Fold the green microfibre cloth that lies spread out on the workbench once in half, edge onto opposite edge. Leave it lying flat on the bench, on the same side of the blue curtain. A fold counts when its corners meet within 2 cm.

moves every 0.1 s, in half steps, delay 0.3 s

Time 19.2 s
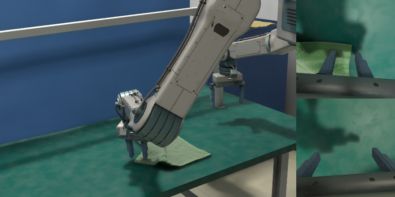C518 R576643655500600500402500482110e624558584 L486661576507598516408500539040e505589481

R501498498 L512504495500500500494
L515504492500500500495
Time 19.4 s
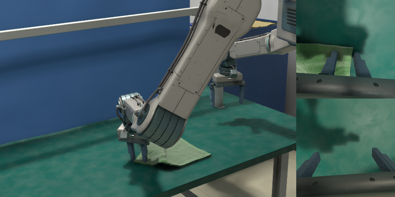C518 R576643655500600500402500482110e624558584 L487662576507598516408500539013e506590481

L517504493
L521504490
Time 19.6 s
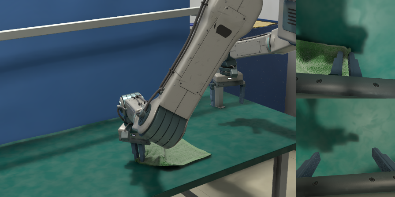C518 R576643655500600500402500482110e624557584 L488662576506599516408500539005e506590481

L519504490
hold
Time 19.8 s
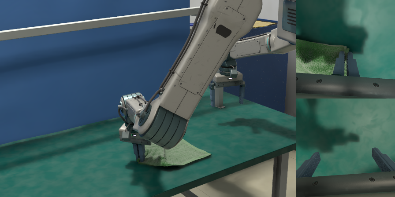C518 R575643655500600500402500482110e624557584 L488662576506599516408499539005e507590480

hold
L506504497
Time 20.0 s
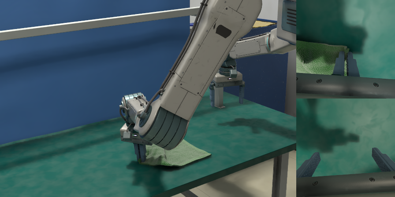C518 R575643655500600500402500482110e624557584 L489662575506599516408499539005e507590480

hold
hold
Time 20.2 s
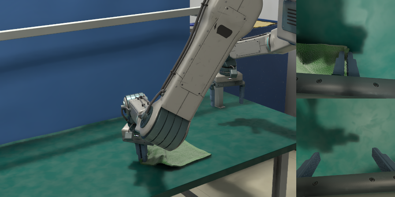C518 R576643655500600500402500482110e624557584 L490662575506599516408499539005e508590479

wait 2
L512480495501496498500
L522456496501494498500
L538428500500484500500
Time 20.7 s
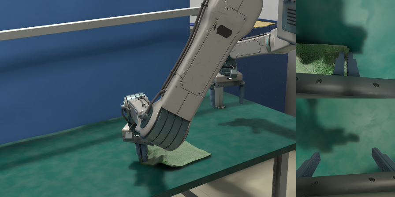C518 R576643655500600500402500482110e624557584 L490662575506599516408499539005e508590479

L558414501500474500500
L573416502500464500500
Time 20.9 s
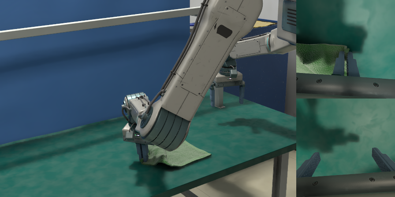C518 R575643655500600500402500482110e624558584 L492660575506598516407499538005e507590478

L583430500500458500500
L585450501500456500500
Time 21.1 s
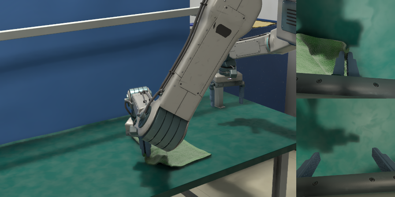C518 R575643655500600500402500482110e624557584 L496653575505599517405499532005e507589476

L584466503500456500500
R504496497 L583480505501454498500
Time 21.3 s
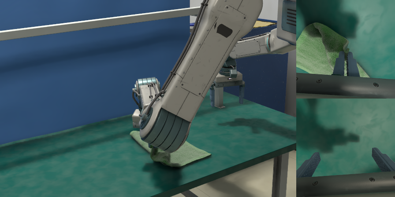C518 R576643655500600500402500482110e624557584 L504645575502599517401499517005e510591475

L582492502501454498500
L582506502500454500500
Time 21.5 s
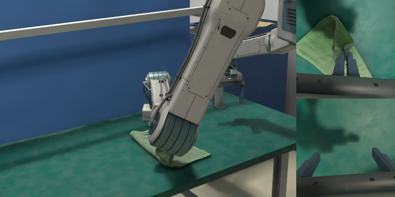C518 R576643655500600500402500482110e624557584 L510643575500598517400499507005e516594475

L581516499500456500500
L583530500500456500500
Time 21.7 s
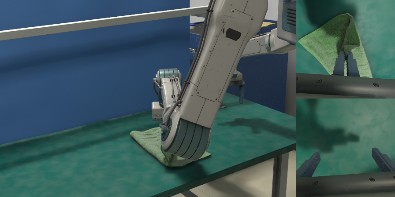C518 R575643655500600500402500482110e624557584 L517642576499598518400500493005e524598476

L581544499500456500500
L576556501500462500500
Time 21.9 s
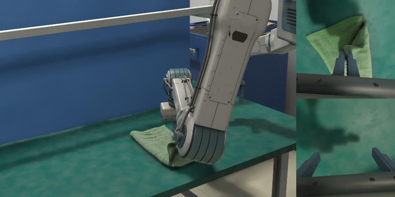C518 R575643655500600500402500482110e624557584 L523644576496598517402500480005e534601477

L565560500500468500500
L549554501500478500500
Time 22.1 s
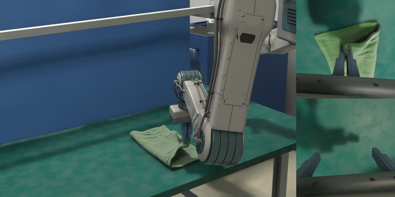C518 R576643655500600500402500482110e624557584 L530647576494598517406500467005e546604478

L534544500
L519526498
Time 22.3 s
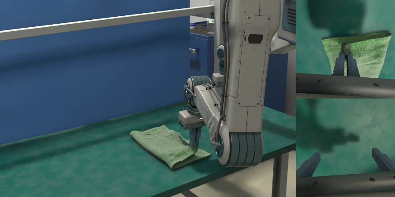C518 R576643655500600500402500482110e624557584 L536652576492598516409500458005e555605478

L510512498
hold
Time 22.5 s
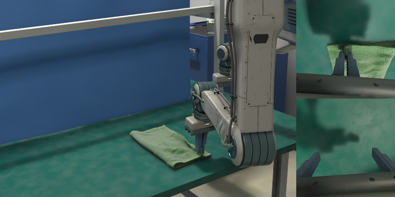C518 R576643655500600500402500482110e624557584 L540657576492599515412500453005e560605479

hold
hold
